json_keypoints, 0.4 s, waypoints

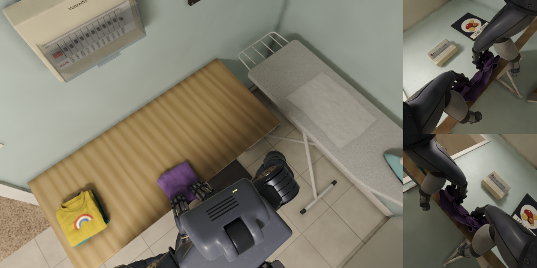R 278 -67 -11, 88 6 -46, 42 31 85, 71, tips 15 4 124, 21 90 125, 4 90 125, -12 91 122, -28 92 108. L 284 33 -11, 87 -16 -46, -39 36 -85, 71, tips 15 -4 124, 21 -90 126, 4 -90 125, -13 -91 121, -28 -90 108. Base. Camera 80 71 1266, 30 -24 -92, -62 -79 0
{"right": {"points": [172.2, -74.3, 44.5, 258.9, -81.3, -50.0, 297.7, -52.6, 27.8], "thumb": [15.2, 3.8, 124.3], "index": [20.9, 90.4, 125.0], "middle": [4.2, 90.3, 125.4], "ring": [-12.2, 90.9, 121.7], "little": [-27.9, 92.3, 108.1]}, "left": {"points": [179.9, 52.3, 44.6, 266.7, 49.4, -50.0, 301.9, 16.2, 27.6], "thumb": [15.1, -3.8, 124.2], "index": [20.7, -90.0, 125.6], "middle": [4.2, -90.5, 125.2], "ring": [-12.8, -90.6, 121.4], "little": [-27.5, -89.7, 108.3]}, "base": [0.0, 0.0, 0.000]}

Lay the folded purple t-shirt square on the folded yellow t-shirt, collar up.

{"right": {"points": [174.7, -78.1, 44.5, 265.2, -81.0, -42.5, 296.2, -57.2, 20.4], "thumb": [15.4, 12.1, 124.4], "index": [20.9, 79.4, 125.0], "middle": [4.2, 81.3, 125.5], "ring": [-12.1, 81.7, 121.7], "little": [-27.8, 82.5, 109.2]}, "left": {"points": [179.2, 46.3, 44.7, 269.3, 41.7, -42.9, 298.6, 14.9, 20.8], "thumb": [15.2, -13.4, 124.2], "index": [20.6, -82.9, 125.6], "middle": [4.3, -81.5, 125.2], "ring": [-12.7, -81.5, 121.4], "little": [-27.5, -78.5, 109.2]}, "base": [0.1, 0.0, 0.000]}
